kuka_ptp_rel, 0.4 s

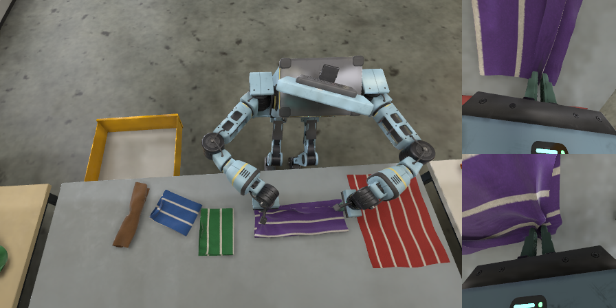R joints 126 43 -94 95 91 -87 49, 559 -238 815, 0 0 -100, 4 -100 0, 10. L joints 123 28 -88 87 95 -89 -27, 557 112 823, -8 -10 -99, -99 -6 8, 8. Torso joints 295. Base. Camera 863 -330 2000, -45 -5 -89, -1 100 -5

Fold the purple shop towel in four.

R: PTP_REL {A1 -0.09, A2 1.05, A3 0.13, A4 0.13, A5 -0.03, A6 -0.11, A7 -0.93}
R: GRIP(26.8)
L: PTP_REL {A1 -0.05, A2 0.34, A3 0.05, A4 0.95, A5 -0.07, A6 0.01, A7 0.62}
L: GRIP(19.7)
